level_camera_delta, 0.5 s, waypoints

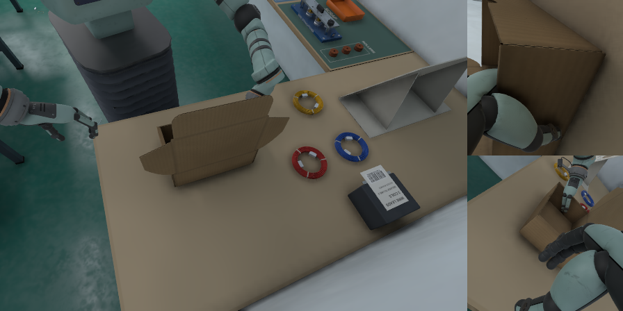R -304 472 305, 0 100 0, 95 0 31, 48, tips 13 9 104, 18 70 105, 4 70 105. L 93 604 403, 23 84 -49, 90 0 43, 4, tips 10 -31 104, 14 -47 104, 3 -48 104. Base. Camera 628, 9 86 50, 99 -10 0

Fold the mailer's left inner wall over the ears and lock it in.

R500501500500500500499t500500500i500500500m500500500 L514499482498507500496t503481492i503507497m500506497 B500500500
